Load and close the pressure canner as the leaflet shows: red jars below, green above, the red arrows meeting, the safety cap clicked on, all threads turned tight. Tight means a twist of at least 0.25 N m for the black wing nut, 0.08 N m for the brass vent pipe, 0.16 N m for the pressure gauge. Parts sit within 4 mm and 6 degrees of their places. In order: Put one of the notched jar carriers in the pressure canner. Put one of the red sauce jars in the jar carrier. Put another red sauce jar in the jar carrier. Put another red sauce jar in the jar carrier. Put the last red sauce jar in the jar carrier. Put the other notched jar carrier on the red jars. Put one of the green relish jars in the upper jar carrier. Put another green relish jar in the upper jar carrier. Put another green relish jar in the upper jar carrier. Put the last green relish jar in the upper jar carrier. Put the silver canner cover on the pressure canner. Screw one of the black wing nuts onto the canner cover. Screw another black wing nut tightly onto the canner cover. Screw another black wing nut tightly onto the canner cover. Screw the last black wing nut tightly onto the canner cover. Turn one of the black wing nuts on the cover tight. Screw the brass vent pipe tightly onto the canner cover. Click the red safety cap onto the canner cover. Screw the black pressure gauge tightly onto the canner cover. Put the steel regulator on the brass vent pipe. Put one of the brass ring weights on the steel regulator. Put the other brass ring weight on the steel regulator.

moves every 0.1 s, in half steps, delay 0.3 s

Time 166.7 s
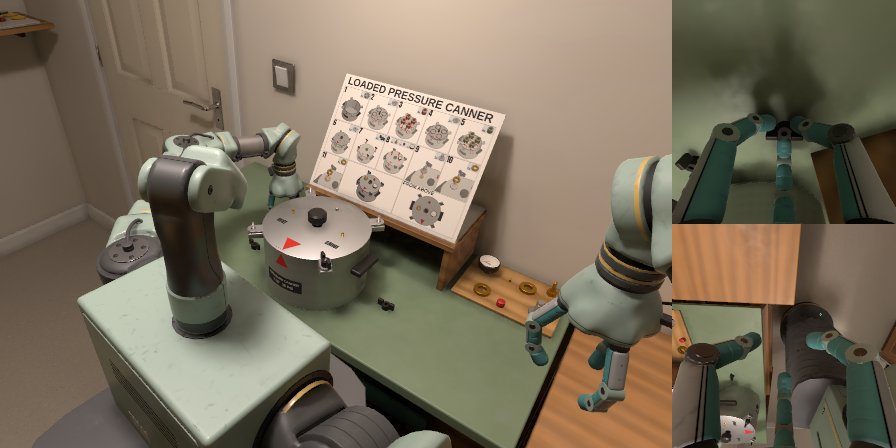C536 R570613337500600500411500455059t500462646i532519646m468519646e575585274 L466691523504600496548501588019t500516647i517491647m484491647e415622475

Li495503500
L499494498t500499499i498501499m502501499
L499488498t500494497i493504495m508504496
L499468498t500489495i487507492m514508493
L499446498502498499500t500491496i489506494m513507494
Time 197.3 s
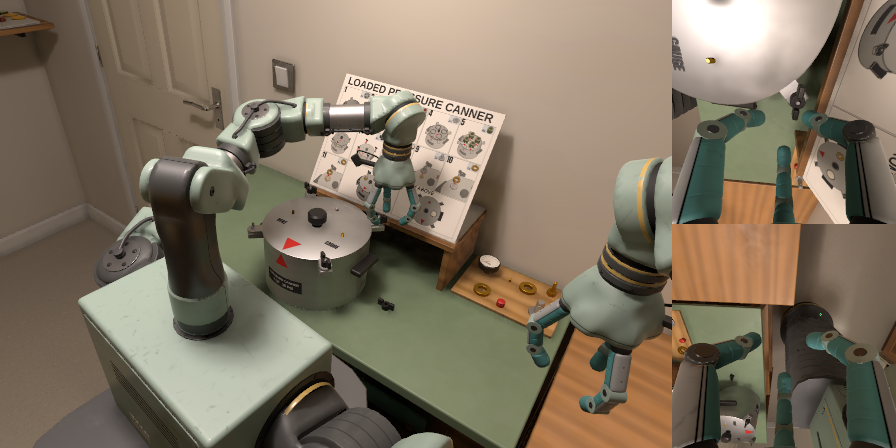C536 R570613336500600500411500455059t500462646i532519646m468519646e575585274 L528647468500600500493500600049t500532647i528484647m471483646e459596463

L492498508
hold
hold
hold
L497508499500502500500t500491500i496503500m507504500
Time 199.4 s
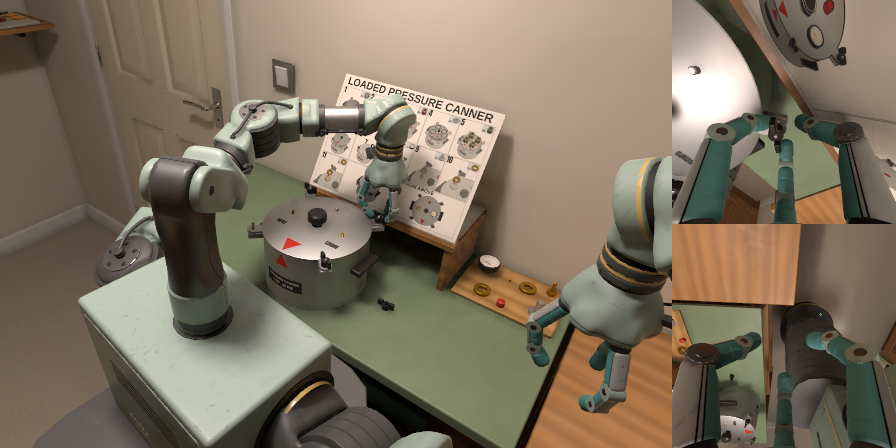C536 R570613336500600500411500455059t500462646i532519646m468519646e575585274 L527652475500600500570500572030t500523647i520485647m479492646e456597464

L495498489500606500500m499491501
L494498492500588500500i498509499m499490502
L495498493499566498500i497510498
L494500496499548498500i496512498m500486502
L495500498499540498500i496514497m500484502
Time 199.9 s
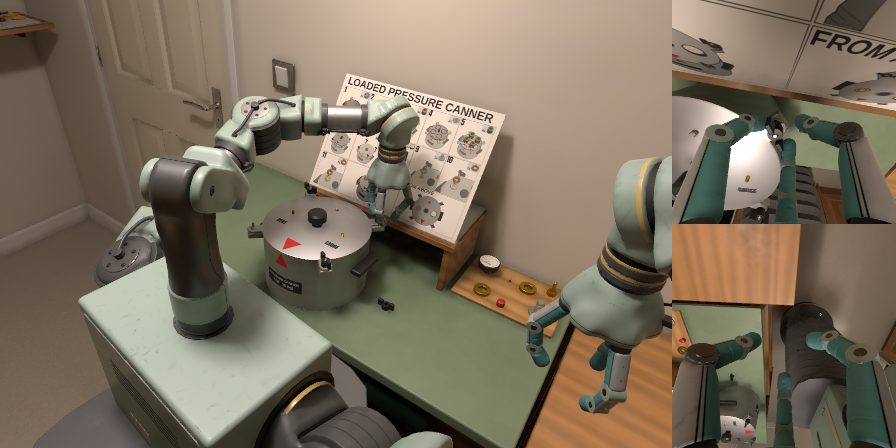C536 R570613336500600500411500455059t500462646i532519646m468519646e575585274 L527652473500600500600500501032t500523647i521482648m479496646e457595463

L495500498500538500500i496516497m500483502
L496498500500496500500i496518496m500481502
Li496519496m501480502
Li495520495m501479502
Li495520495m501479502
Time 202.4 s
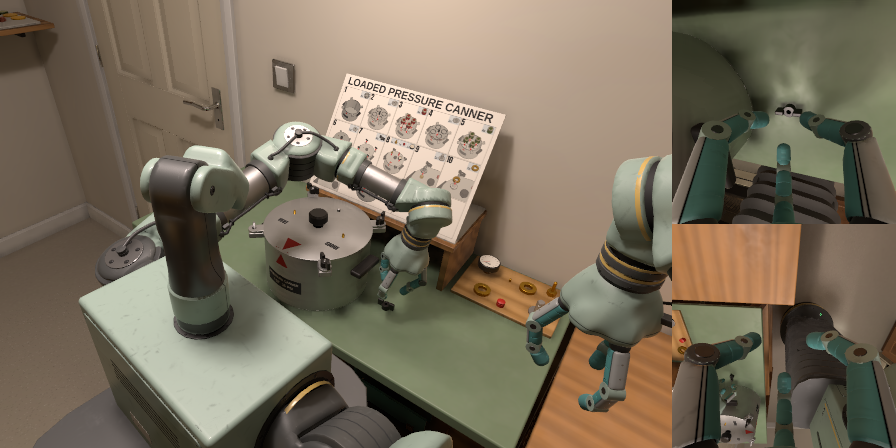C536 R570613337500600500411500455059t500462646i532519646m468519646e575585274 L532679440481597514598521493041t500529647i525486646m475485647e478604453

hold
hold
L496510502500498500500t500498499i498501499m503502499
L493524505t500494498i493503498m507505497
L491534508t500498500i498501500m503502499
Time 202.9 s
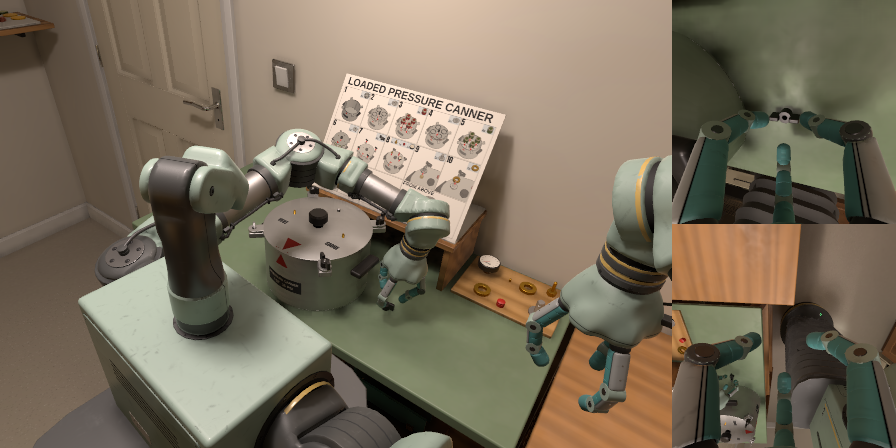C536 R570613336500600500411500455059t500462646i532519646m468519646e575585274 L531683440481597514598520492042t500529647i525486646m475485647e478607454

L489534509500498500500t500495499i494503498m506504498
L491524504t500502501i503498501m497498501
Lm496498502
Li504498502
Li502499501m498499501
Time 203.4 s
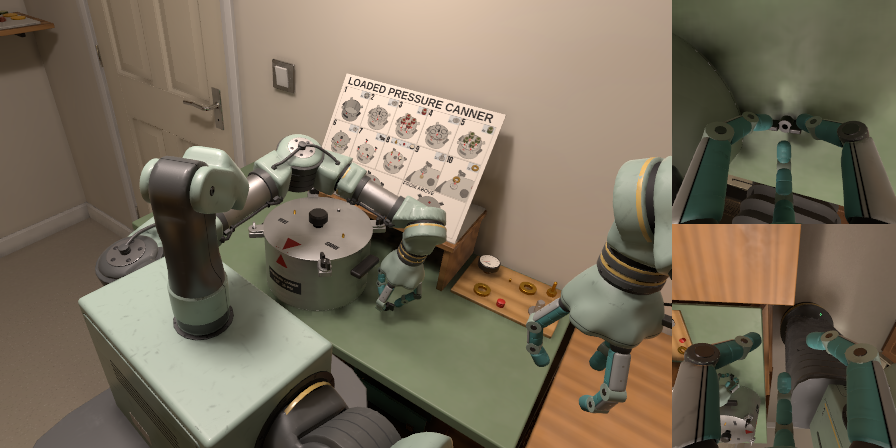C536 R570613336500600500411500455059t500462646i532519646m468519646e575585274 L530689441480597514598521494030t500524645i520489645m481489645e478610455

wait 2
L496498502500502500500t500496500i496502500m505502500
L496500502
Lt500496500i496502500m505503500
L497500499t500496500i496503500m505503500
L497500499500498500500t500496500i496503500m504503500
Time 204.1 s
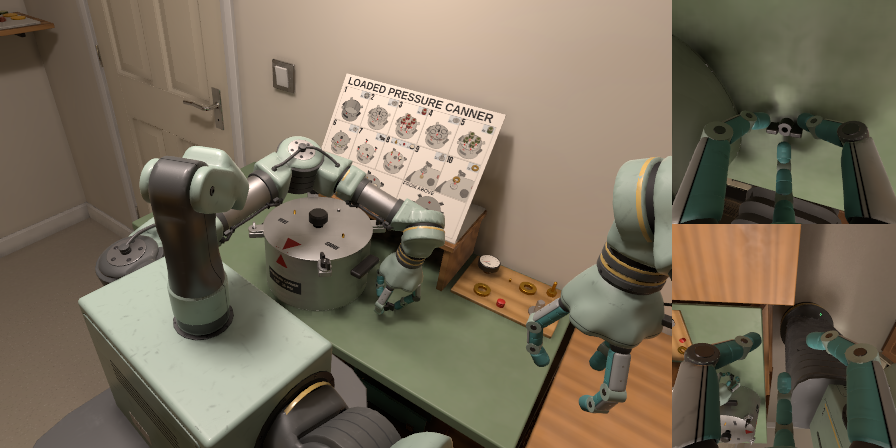C536 R570613336500600500411500455059t500462646i532519646m468519646e575585274 L530690441480597514598521493034t500525646i522487647m478487647e478611455

L497500499t500496500i496503500m505503500
L497500499t500496500i496502500m505503500
Lt500496500i495502500m502501500
Lt500501500i495502500m500500499
Li494503499
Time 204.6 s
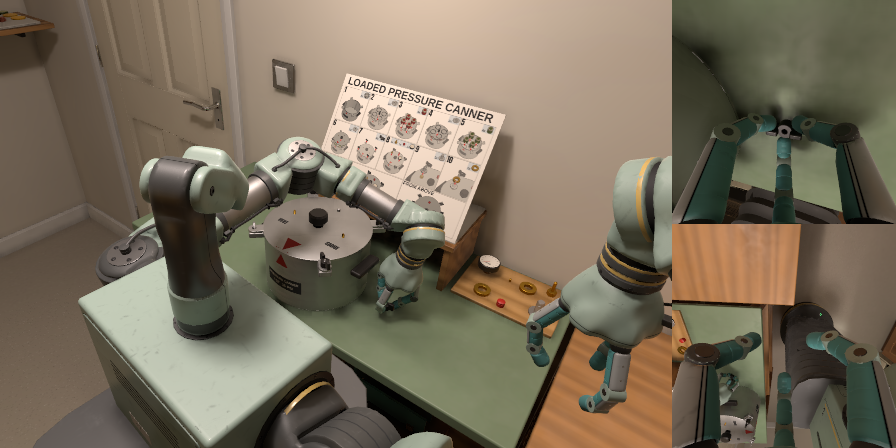C536 R570613336500600500411500455059t500462646i532519646m468519646e575585274 L530690442480597514598521494021t500519646i517491647m485491647e478612455

L506496498i494503499
L516492496t500495499i494503497m507504497
L519496494t500489495i488507492m515509492
L516500496t500483492i482510487m522513487
L508504499t500483491i481510487m522513486
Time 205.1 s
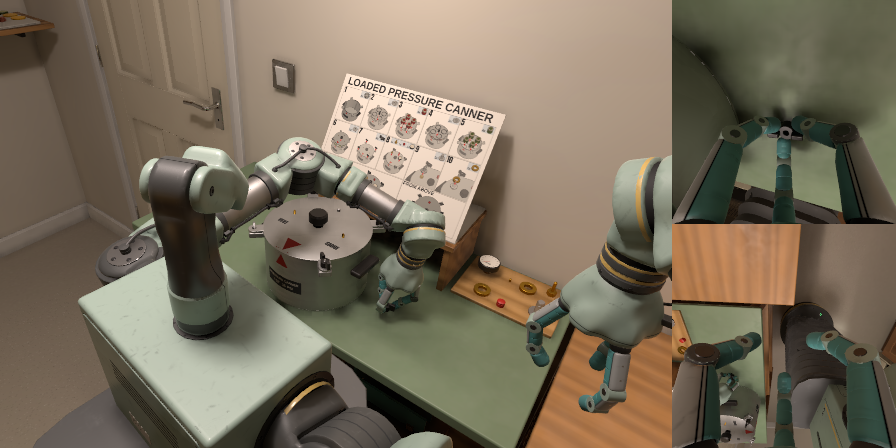C536 R570613336500600500411500455059t500462646i532519646m468519646e575585274 L531690441480597514598521494017t500519646i511494647m484491647e478612455

Lt500484492i483509488
hold
L497500499m520515487
Li482508489
hold
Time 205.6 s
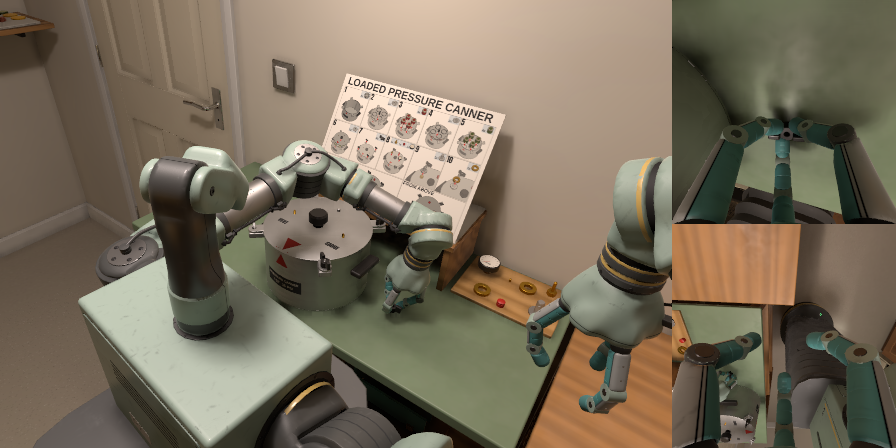C536 R570613336500600500411500455059t500462646i532519646m468519646e575585274 L534690441480597514598521494011t500515645i509496645m487490646e481612453

L497496499t500492496i491504495m511508494
L497492499t500501500i500501500m501500500
L497482499t500502500i501500500m499499500
L497470499t500502500i502499500m498499500
L496464500499508498500t500503499i502498499m497499499
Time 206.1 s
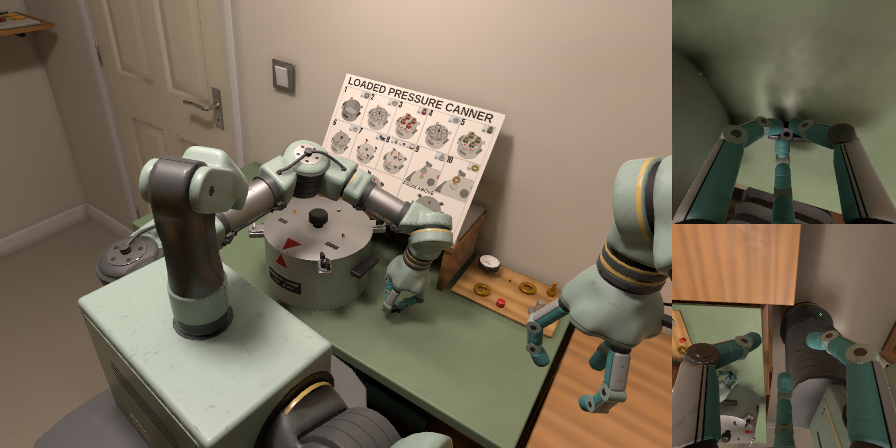C536 R570613336500600500411500455059t500462646i532519646m468519646e575585274 L534690441480597514598521494012t500516646i510496645m487490646e481612452

L496466500496522495500t500508500i510493500m493497499
L495476498493540494500t500513501i515490501m489495500
L495486498488558492500t500510501m490495501e474496520
L494492501486568493500i508495501e471504523
L494494501483574492500t500502500i504497501m497499500
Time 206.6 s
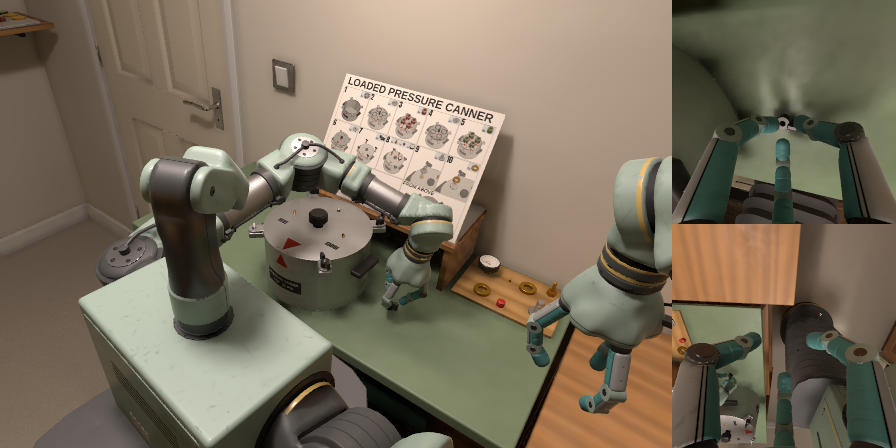C536 R570613336500600500411500455059t500462646i532519646m468519646e575585274 L534685441482597514597520487027t500523646i516492645m481488646e480609453

L496494500482576494500
L496494500483576496500
L497494497484572498500
L495494493487562499500
L494494492489546500500
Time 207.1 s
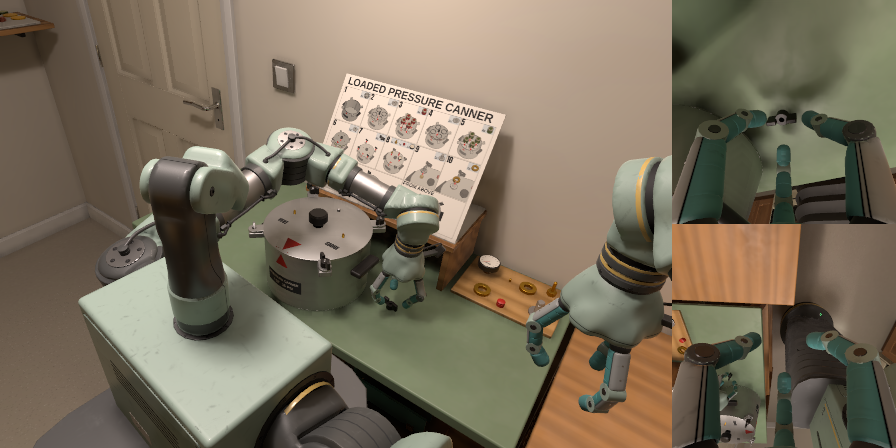C536 R570613336500600500411500455059t500462646i532519646m468519646e575585274 L534684440493599509579511439047t500532646i527484647m473484646e473608458

L495496493494526501500
hold
hold
hold
L496498502499486498500
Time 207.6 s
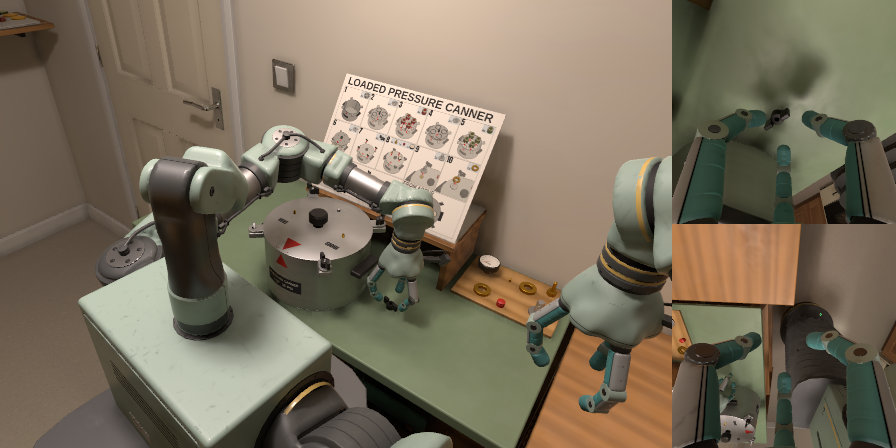C536 R570613336500600500411500455059t500462646i532519646m468519646e575585274 L533683439496600503552505414047t500532646i528484647m473484646e471608459

L495496504498470496500
L497496508498460496500
L497498508498456496500
L497498508498456496500
L495498509498456496500
L495498509498456496500
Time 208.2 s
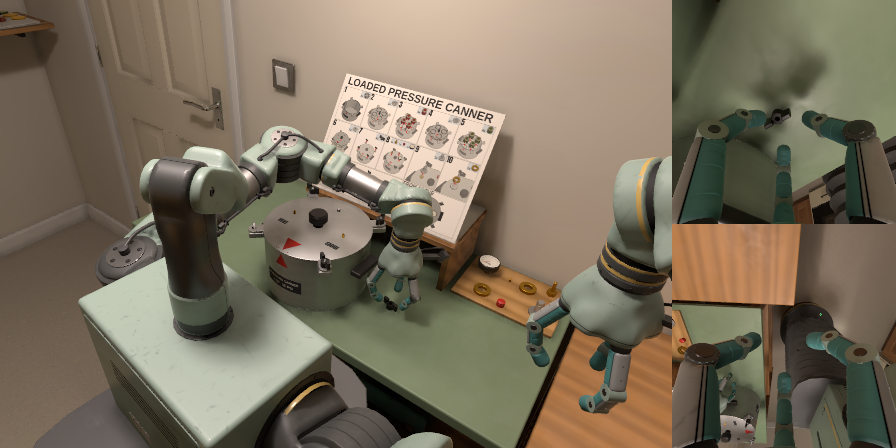C536 R570613336500600500411500455059t500462646i532519646m468519646e575585274 L533683440497600502562503422047t500532646i528484647m473484646e470609460

L494498507498456496500
L496500506498458496500
L496500506501462497500
L498500505501474497500
hold
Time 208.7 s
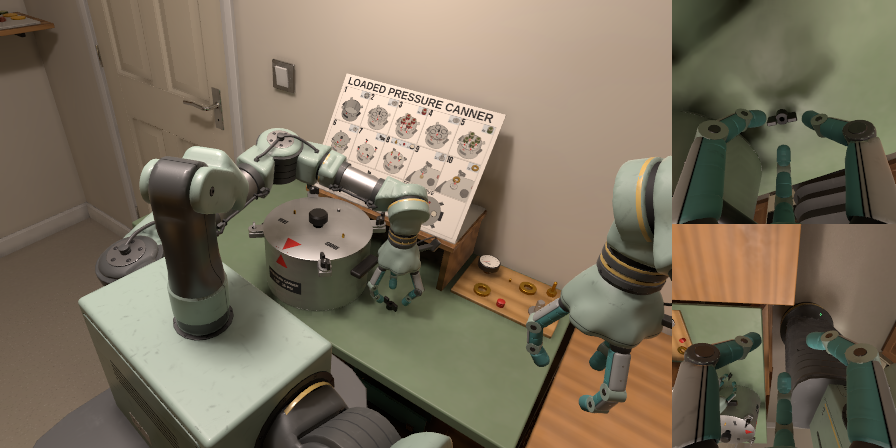C536 R570613336500600500411500455059t500462646i532519646m468519646e575585274 L533683441499600500584501445047t500532646i528484647m473484646e467611462

hold
hold
hold
L496514500500498500500t500496500i495502500m504503500
L495528498
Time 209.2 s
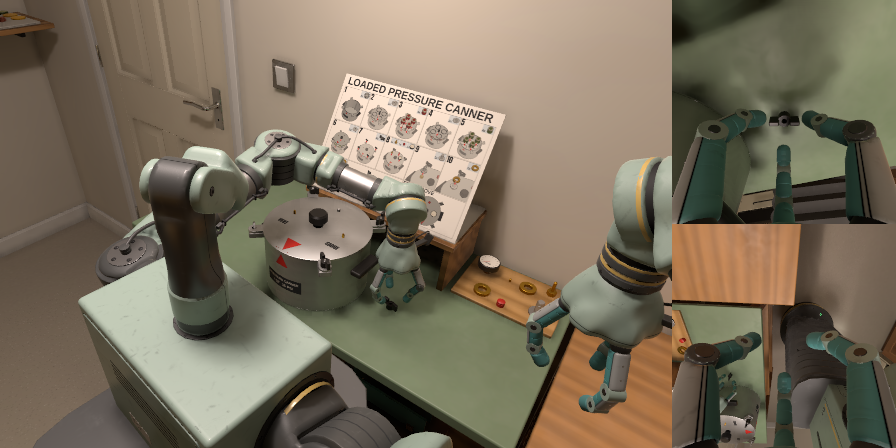C536 R570613336500600500411500455059t500462646i532519646m468519646e575585274 L533683442500600500592500461047t500532646i528484647m473484646e466612463

L495542498t500496500i495503500
L497540499500498500500t500496500i496503500m504502500
L498528501t500496500i496503500m504502500
Lt500496500i495503500m504502500
L497502499t500496500i495503500m504502500
Lt500496500i495503500m504502500
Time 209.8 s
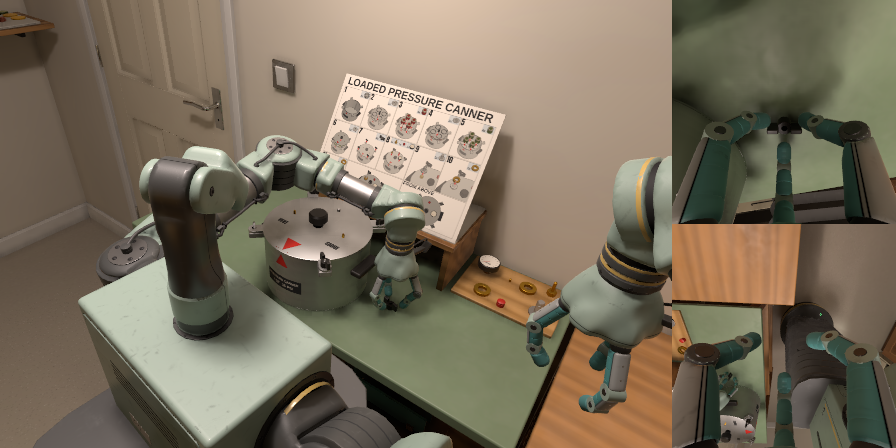C536 R570613336500600500411500455059t500462646i532519646m468519646e575585274 L533689442500600500593500462036t500527646i522487647m477487646e467615463

Lt500496500i495503500m504502500
Lt500496500i495503500m504503500
Lt500496500i495503500m504503500
Lt500496500i495503500m500501500
Lt500495500i500500499m500500499
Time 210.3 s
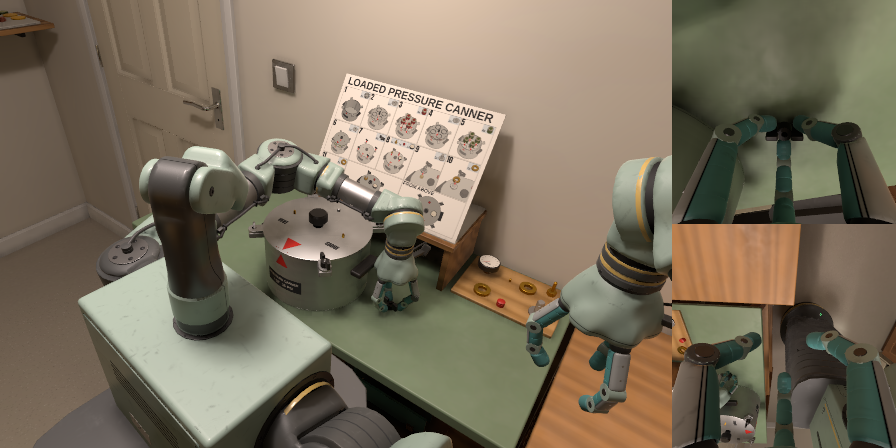C536 R570613336500600500411500455059t500462646i532519646m468519646e575585274 L533691442500600500593500463022t500520646i515491647m483490646e467617463

L497498499t500495500
L497496499t500497500
L496488500t500496498i492504497m508505497
L496466502t500492495i486508493m514509493
L496440502t500488493i482510490m518512490
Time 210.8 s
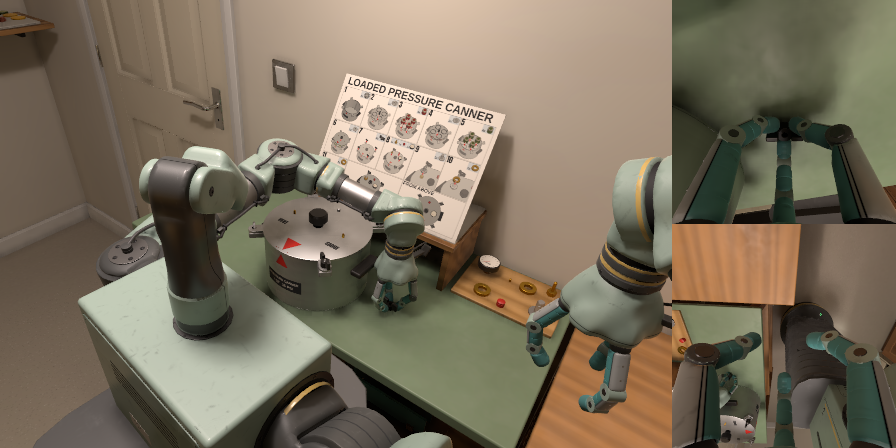C536 R570613336500600500411500455059t500462646i532519646m468519646e575585274 L533691442500600500593500463017t500515647i513493647m483490647e467617463

L498408501500490500500i484508491
L495384498500480500500
L482368494500470500500
L466366491500466500500m517510491
L442376486498462501500
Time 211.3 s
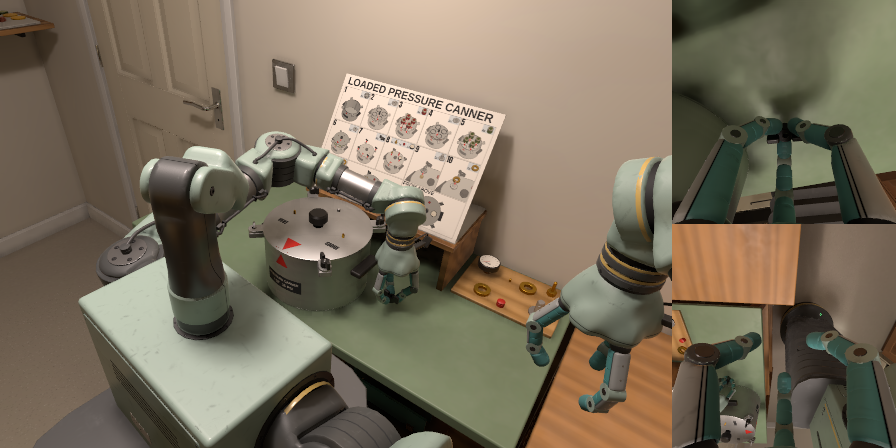C536 R570613336500600500411500455059t500462646i532519646m468519646e575585274 L533683442500600500593500464012t500514646i510495645m484492646e466611463

L423386483498462501500
L408396483498462501500
L399404487500462500500
L388418498500462500500
L378436510500462500500
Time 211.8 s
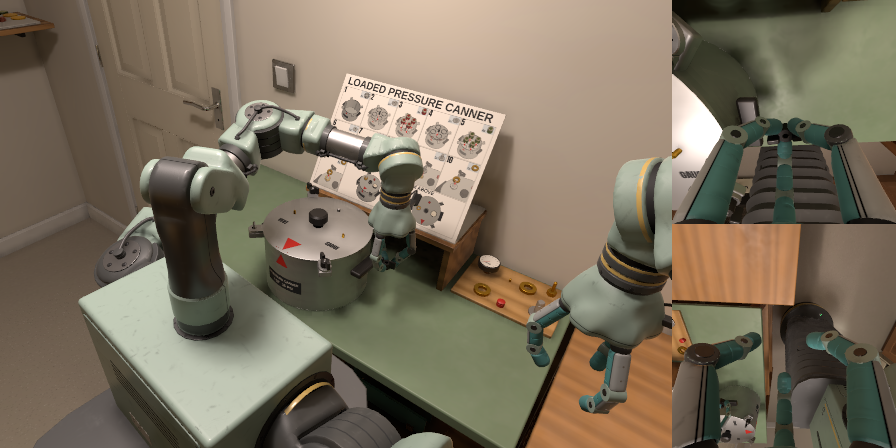C536 R570613336500600500411500455059t500462646i532519646m468519646e575585274 L525657440500600500599500488012t500514646i509495645m484492647e458595462

L371458529499462503500
L369478540499462503500
L369492549499462503500
L370498553500462500500
L371502555500462500500
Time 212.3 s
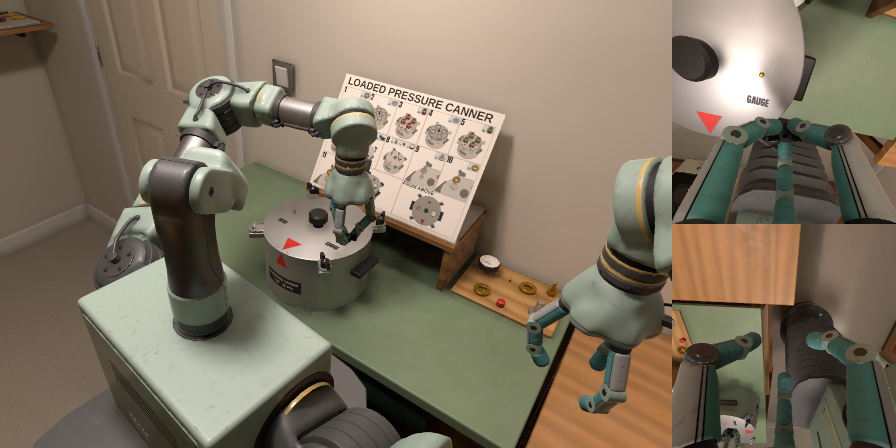C536 R570613336500600500411500455059t500462646i532519646m468519646e575585274 L502641441501600500599499516012t500514646i509495645m483492647e436587466

L371502555500462500500
L371502555501462502500t499489494i486507492m518510490
L373504554501464502500
L390510547501468502500
L413516537501476502500
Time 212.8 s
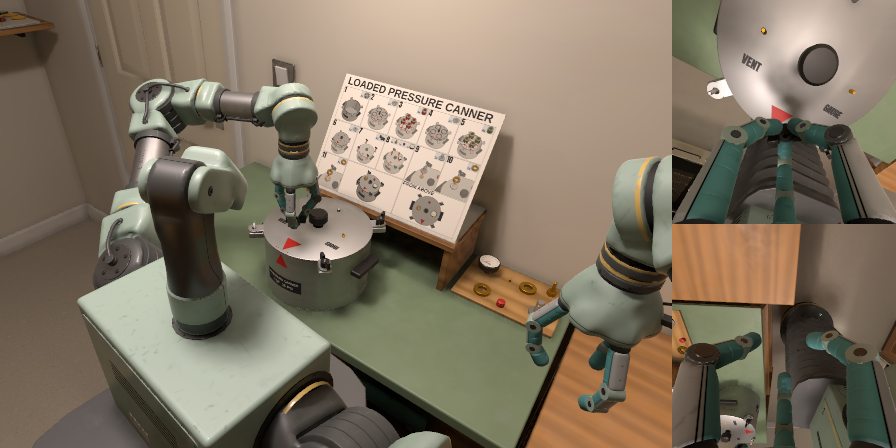C536 R570613336500600500411500455059t500462646i532519646m468519646e575585274 L475640452501600500591499542012t500514646i509495645m483492647e406591468

L448514520501486502500
L475506508
L492500501500498500500
hold
hold
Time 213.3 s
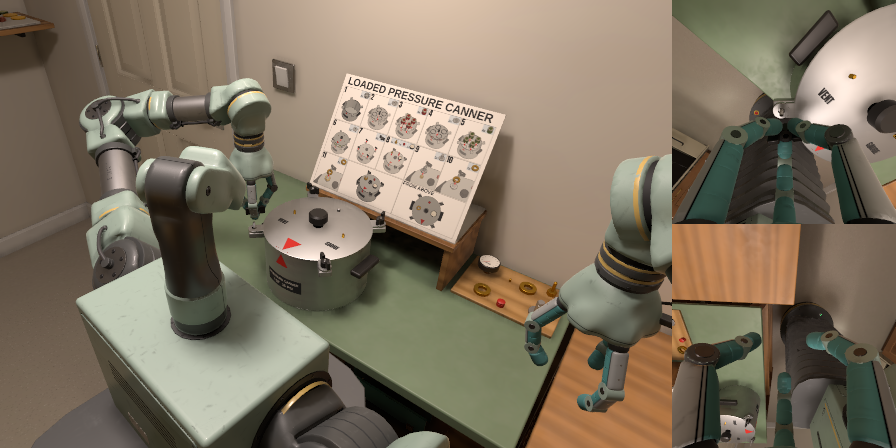C536 R570613336500600500411500455059t500462646i532519646m468519646e575585274 L454643462500600500579500561012t500513646i509495645m483492647e385599464

Lt499489495
Lt499489495
Lt499489495
L501498497t499489494m519510489
Lt499489494i487506493
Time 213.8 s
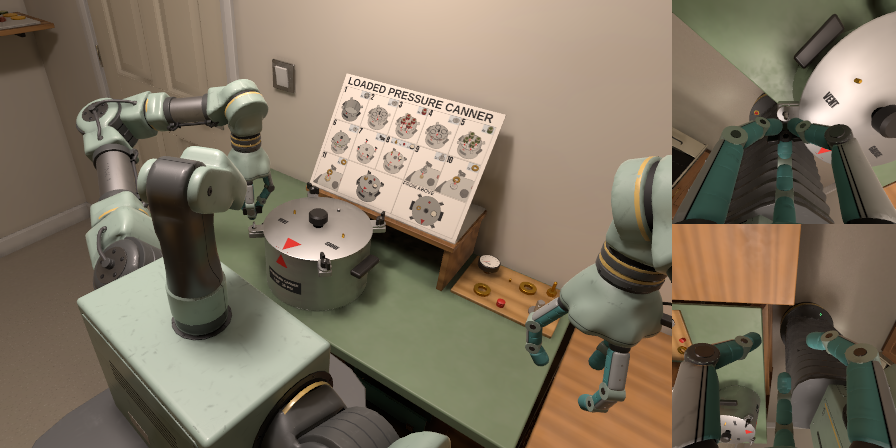C536 R570613336500600500411500455059t500462646i532519646m468519646e575585274 L453643462500600500579500561012t500513646i509495645m483492647e384599463

Lt499489494
Lt499489494m518510490
Lt498489494
Lt498489494
Lt498489494
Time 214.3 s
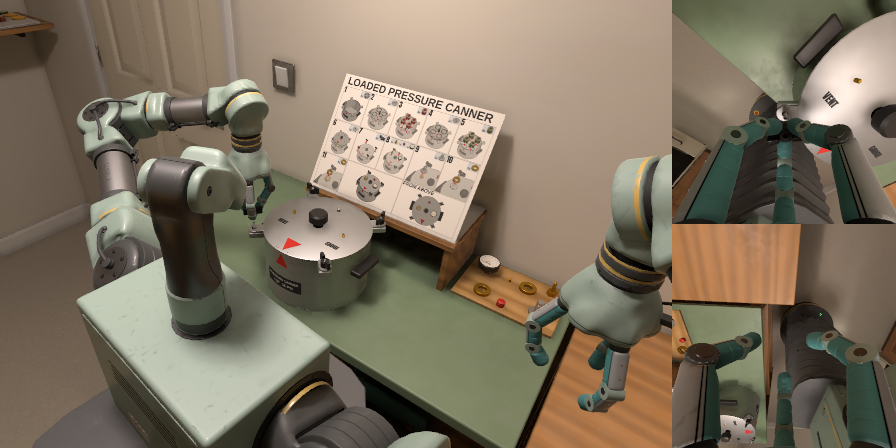C536 R570613336500600500411500455059t500462646i532519646m468519646e575585274 L453643462500600500579500561012t500513646i510494646m484492646e384599464

L499500498t498489494
L498504501t498489495
L498508501t498489495
L498512501498500501500t498489495i487507493
L498512501t498489495
L498512501t498489495
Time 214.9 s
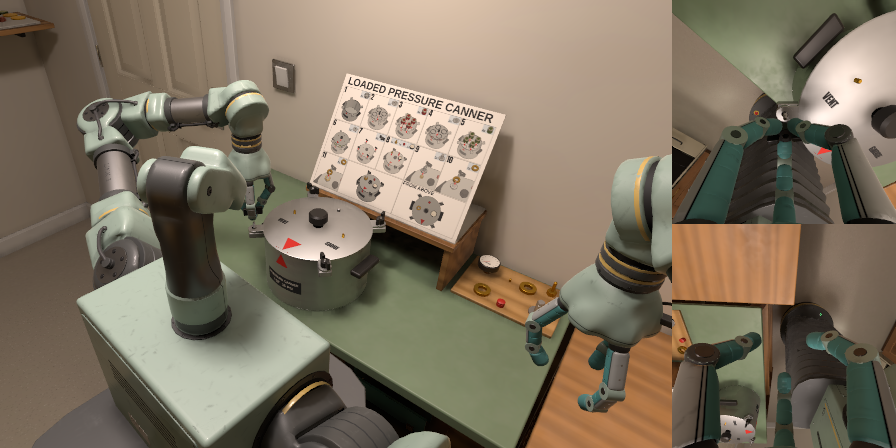C536 R570613336500600500411500455059t500462646i532519646m468519646e575585274 L453644462500600500579500561012t500514646i510494646m484492646e384599464

L498512501t498489494
L497512499499500498500t498489494
L497512499t498489494
L499512498t498489495
L499512498t498489495
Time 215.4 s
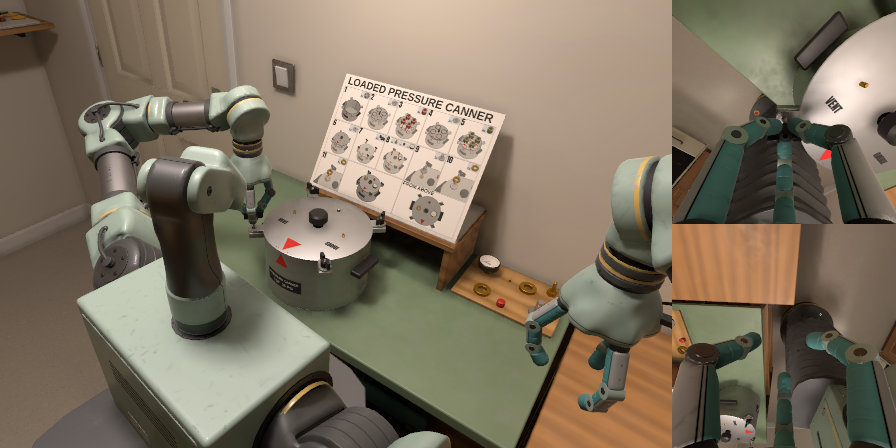C536 R570613337500600500411500455059t500462646i532519646m468519646e575585274 L453647463500600499579501561012t500514646i510494646m484492646e384601464

L499512498t498489494
L499514498t498489494m519511489
L499512498t498489494
L499510498t498489494m518510490
Lt498489494m517510490
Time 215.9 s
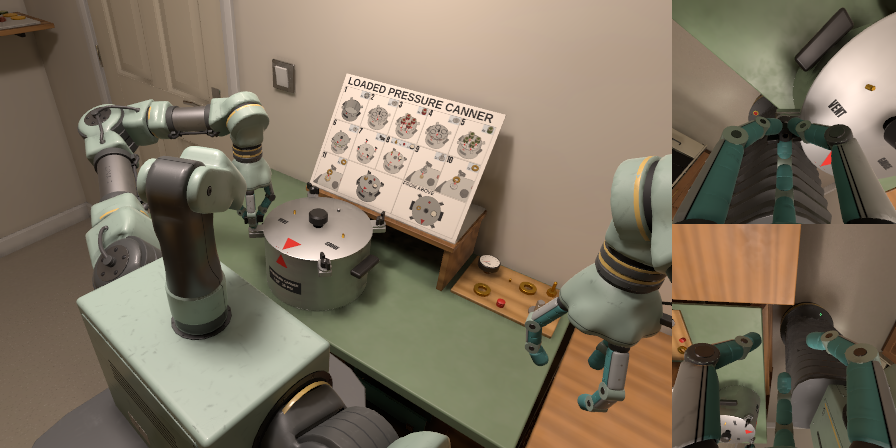C536 R570613337500600500411500455059t500462646i532519646m468519646e575585274 L453650463501600499579500561012t500514646i510495646m484492646e383603464

L498500496t498489494m517511489
Lt498489494m516511490
Lt498489495m516511491
Lt498489495
L499494498t498488495
L499480498t498488494i486505492m517511490
L499464498t498488494
L499448498t498488494m518512489
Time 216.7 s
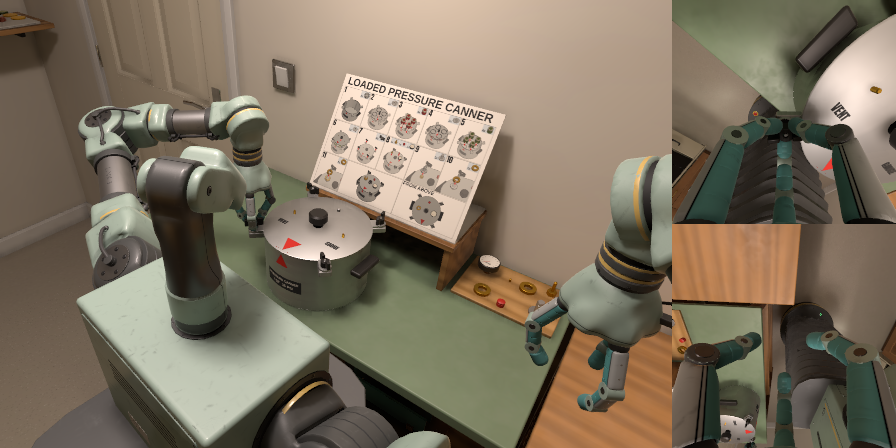C536 R570613337500600500411500455059t500462646i532519646m468519646e575585274 L453652463501600499579500562012t500514646i510495646m485492646e383604464

L500442496t498488494
L500458496i490506493m514507492
Lt500493497i490507494m509502496
Lt500506503i506497504m494494505
Lt500501503i502499503m498497504
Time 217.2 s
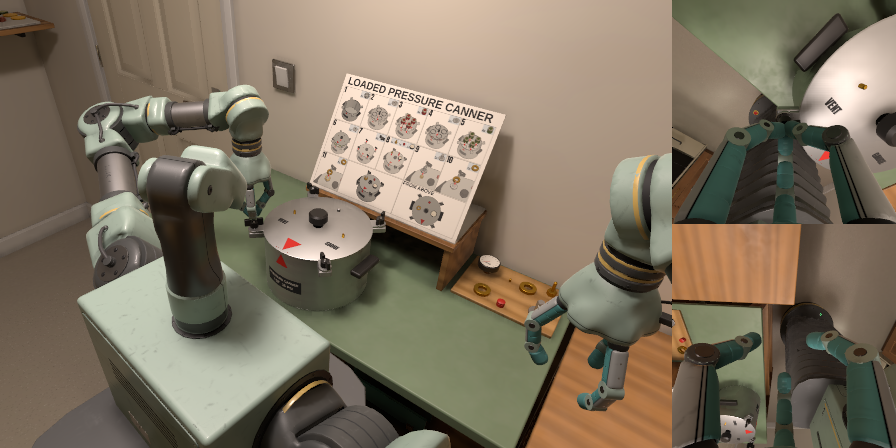C536 R570613337500600500411500455059t500462646i532519646m468519646e575585274 L453645463501600499579500561000t500508643i504497643m492498642e384601464

L497500499i500500502m500498503
Lt500497501i498502501m503501501
L498498496t500495500i497502500m504502500
L501504491499500498500t500495500i497502500m504502500
L503512486497500497500m505502500
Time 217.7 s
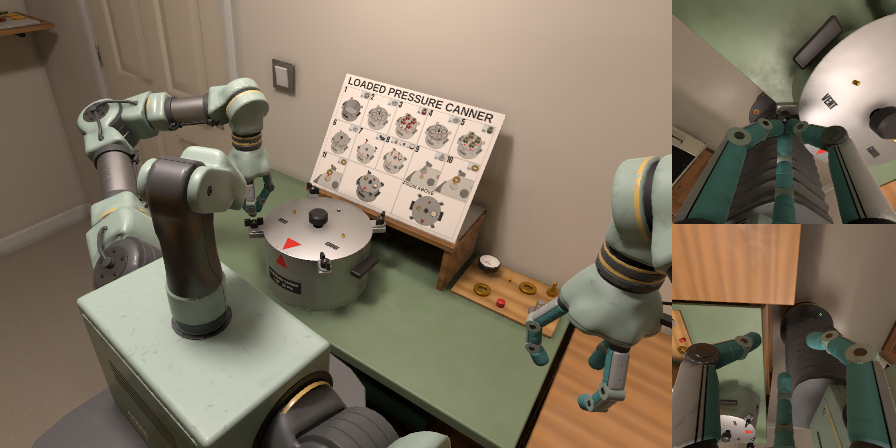C536 R570613337500600500411500455059t500462646i532519646m468519646e575585274 L453643463501600498579500561003t500510646i507496646m490495646e384600464

L502520484t500496498i495503498m505502498
L499522487497500497500t500494497i493505496m506504496
L499520492m506504496
L497520493t500493496i492506495m508505495
L497522493t500488494i486509491m514508491
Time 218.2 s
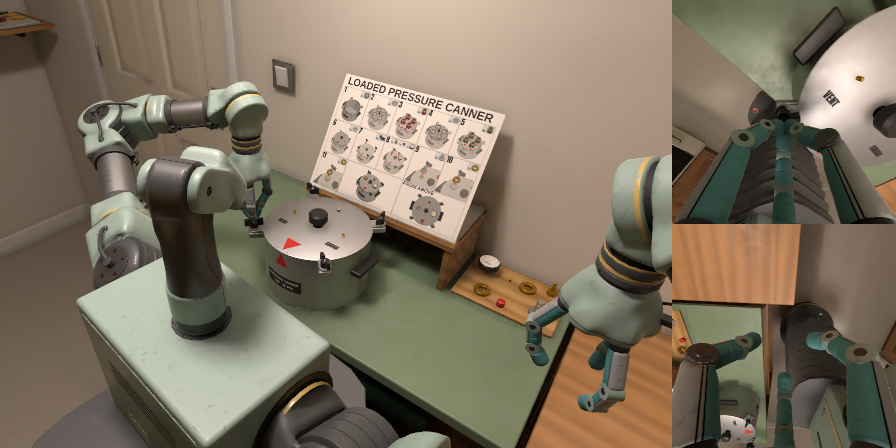C536 R570613336500600500411500455059t500462646i532519646m468519646e575585274 L453645461502600497579500561000t500507648i506496648m493496648e384601464

Lt500485492i482512487m518510488
hold
hold
L495518493
L493514494
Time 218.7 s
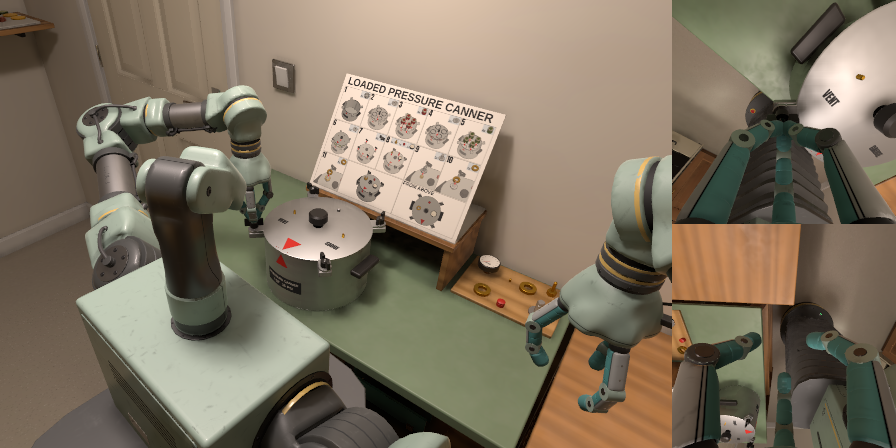C536 R570613336500600500411500455059t500462646i532519646m468519646e575585274 L454646461504600498579498562000t500505646i505496647m493496647e383602464

L494508496
L495506498
L495504498
L495502498
hold
L495500498
L497500499
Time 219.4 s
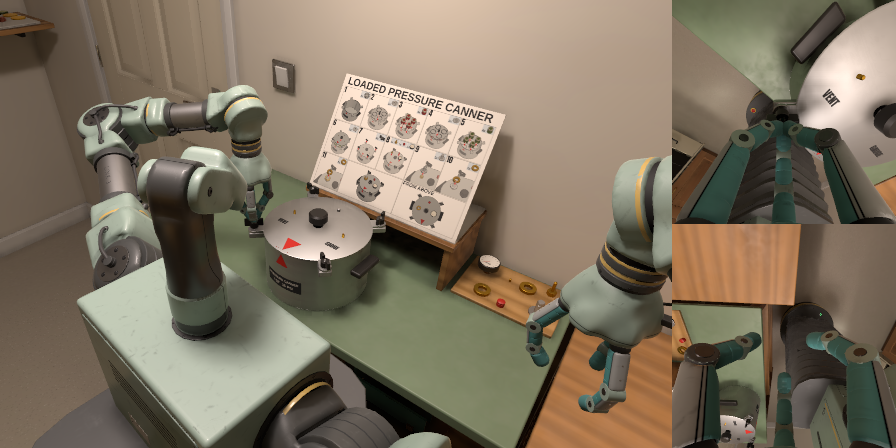C536 R570613336500600500411500455059t500462646i532519646m468519646e575585274 L454646461503600497579499561000t500505646i505496647m494496647e383602464

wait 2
L497502499t500488493i484510489m515509490
Lt500495498i493505496m506504497
L497504499t500497498i495504497m504503497
Li495504497
Lt500493496i490507493m510507493
L497502499t500488493i484510488m516510489
Lt500486492i482511487m518511488
hold
Lt500486493i482512488m518510489
hold
L497498499
L497496499i482512487
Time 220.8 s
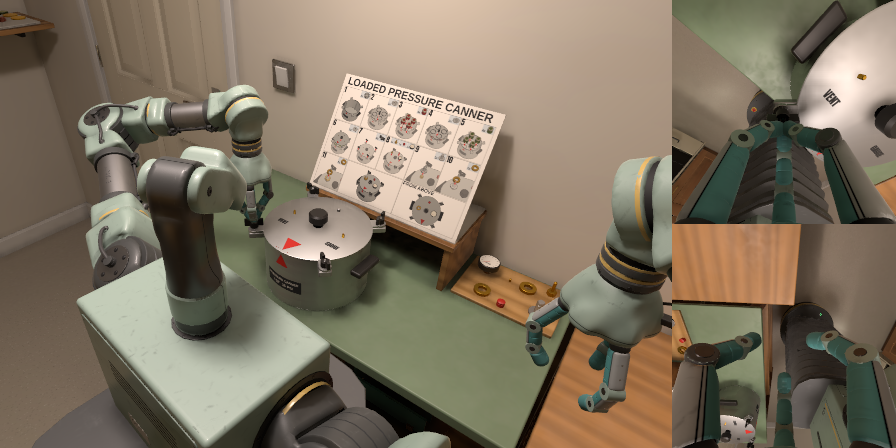C536 R570613336500600500411500455059t500462646i532519646m468519646e575585274 L454646461503600497579500561000t500505646i505496647m493496647e383602464

L497494499
L497492499t500492495i489508492m511507493
L499490498t500497498i495504497m505503497
L499488498m504503497
L499488498i495503497
L497488499t500496498
L497490499
